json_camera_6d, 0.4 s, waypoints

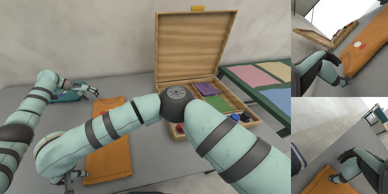R -231 274 370, 28 62 73, -94 34 8, 49, tips 13 8 105, 18 71 106, 3 70 106. L -310 2 629, 28 62 73, -94 34 8, 49, tips 12 -8 105, 17 -70 105, 3 -71 105. Base. Head 0 35. Camera 507, 0 -69 -72
{"right": {"position": [-0.231, 0.274, 0.370], "rotation": [0.200, 0.708, -0.678, -0.937, 0.339, 0.078], "gripper": 0.049, "thumb": [0.013, 0.008, 0.105], "index": [0.018, 0.071, 0.106], "middle": [0.003, 0.070, 0.106]}, "left": {"position": [-0.310, 0.002, 0.629], "rotation": [0.200, 0.710, -0.675, -0.938, 0.337, 0.077], "gripper": 0.049, "thumb": [0.012, -0.008, 0.105], "index": [0.017, -0.070, 0.105], "middle": [0.003, -0.071, 0.105]}, "base": [0.000, 0.000, 0.000], "head": [0.001, 0.612]}

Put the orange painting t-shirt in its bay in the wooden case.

{"right": {"position": [-0.153, 0.203, 0.387], "rotation": [-0.200, 0.721, -0.663, -0.970, -0.050, 0.237], "gripper": 0.051, "thumb": [0.013, 0.007, 0.105], "index": [0.018, 0.071, 0.106], "middle": [0.003, 0.070, 0.106]}, "left": {"position": [-0.309, 0.017, 0.564], "rotation": [0.554, 0.592, -0.585, -0.823, 0.495, -0.279], "gripper": 0.051, "thumb": [0.013, -0.008, 0.105], "index": [0.017, -0.070, 0.105], "middle": [0.004, -0.071, 0.105]}, "base": [0.000, 0.000, 0.000], "head": [0.003, 0.612]}
